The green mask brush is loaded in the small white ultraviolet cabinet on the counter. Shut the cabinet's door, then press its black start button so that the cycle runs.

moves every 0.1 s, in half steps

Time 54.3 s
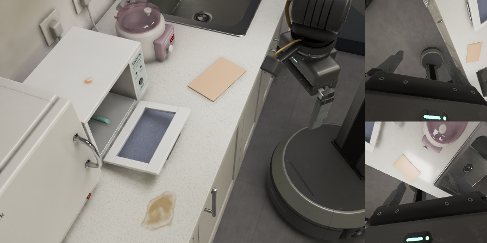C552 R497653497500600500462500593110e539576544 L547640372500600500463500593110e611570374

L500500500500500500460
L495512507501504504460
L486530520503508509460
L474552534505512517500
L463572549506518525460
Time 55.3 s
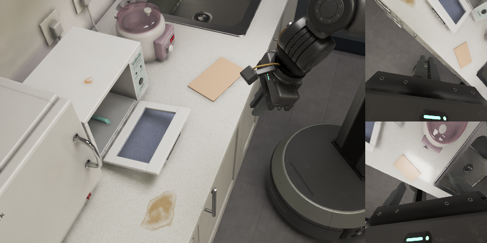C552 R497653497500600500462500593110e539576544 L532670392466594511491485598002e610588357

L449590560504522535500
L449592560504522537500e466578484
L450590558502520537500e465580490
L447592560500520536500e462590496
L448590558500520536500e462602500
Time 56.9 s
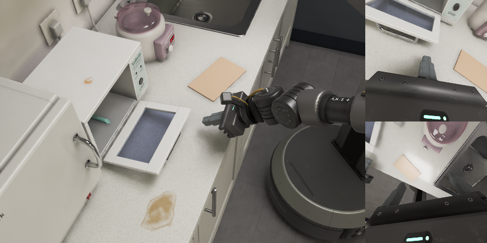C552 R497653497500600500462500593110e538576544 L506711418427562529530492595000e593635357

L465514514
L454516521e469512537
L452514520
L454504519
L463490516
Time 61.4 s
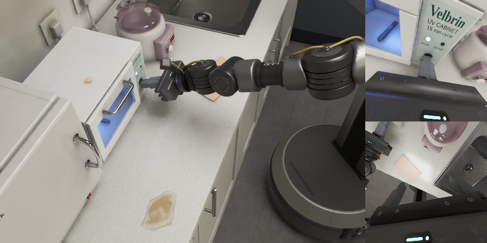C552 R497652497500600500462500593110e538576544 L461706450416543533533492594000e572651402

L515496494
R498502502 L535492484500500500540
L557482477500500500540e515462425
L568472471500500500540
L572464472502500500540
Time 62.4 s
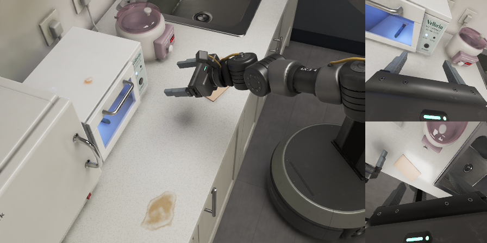C552 R497653497500600500463500593110e538576544 L485692441416542533533492594098e581634374

hold
hold
hold
hold
hold
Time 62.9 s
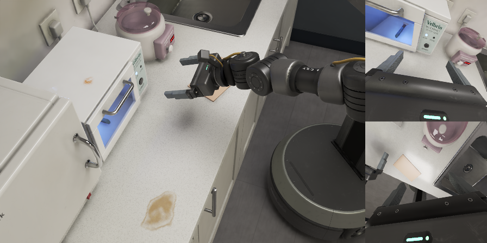C552 R497653497500600500462500593110e538576544 L486691441416542534533492594110e581633373

hold
hold
hold
hold
hold
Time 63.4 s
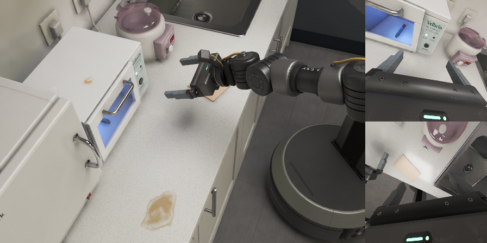C552 R497653497500600500462500593110e538576544 L486691441416542534533492594110e581633373

hold
hold
hold
hold
hold
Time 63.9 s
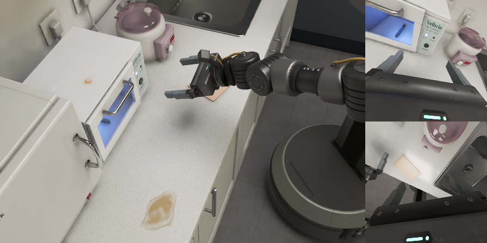C552 R497653497500600500462500593110e538576544 L486691441416542534533492594110e581633373

done
